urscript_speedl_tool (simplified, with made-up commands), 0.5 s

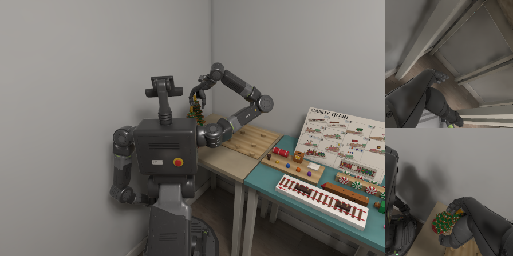R 2 475 1113, -9 99 -9, -75 -1 67, 60, tips 15 9 124, 24 84 125, 6 84 125, -10 40 66, -21 39 59. L -143 1176 1066, 94 23 -25, -16 -33 -93, 96, tips 15 12 123, 21 -106 124, 4 -106 125, -13 -107 122, -28 -104 102. Base. Camera 1670, -3 49 87, 100 6 0

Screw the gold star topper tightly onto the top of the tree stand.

right: speedl(in_tool([0.003, -0.003, 0.001, 0.01, 0.00, -0.02]), a=5)
right: rq_move(95)
right: set_thumb([0.000, 0.000, 0.000])
right: set_index([0.000, 0.000, 0.000])
right: set_middle([0.000, 0.000, 0.000])
right: set_ring([0.000, 0.000, 0.000])
right: set_little([0.000, 0.000, 0.000])
left: speedl(in_tool([0.000, 0.000, 0.000, 0.00, 0.00, 0.00]), a=5)
left: rq_move(0)
left: set_thumb([0.000, 0.000, 0.000])
left: set_index([0.000, 0.000, 0.000])
left: set_middle([0.000, 0.000, 0.000])
left: set_ring([0.000, 0.000, 0.000])
left: set_little([0.000, 0.000, 0.000])
set_base([0.000, 0.000, 0.000])
